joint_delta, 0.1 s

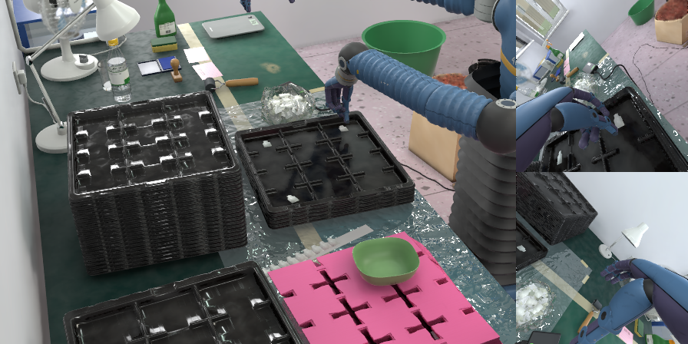R joints 98 56 -56 104 -109 96 -139, 751 -361 1123, 0 0 -100, 100 0 0, 116, tips 15 -27 139, 23 111 142, 6 111 142, -11 112 137. L joints 105 33 -93 110 98 -56 -7, 644 -45 874, -1 8 -100, -13 99 8, 0, tips 20 -34 144, 23 -72 142, 5 -24 101, -8 -21 90. Torso joints 229. Camera 1358 1659 1919, -21 -81 -55, -95 29 -6

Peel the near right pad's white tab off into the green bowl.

L494498497502491505504501t500500500m500500499r500500500
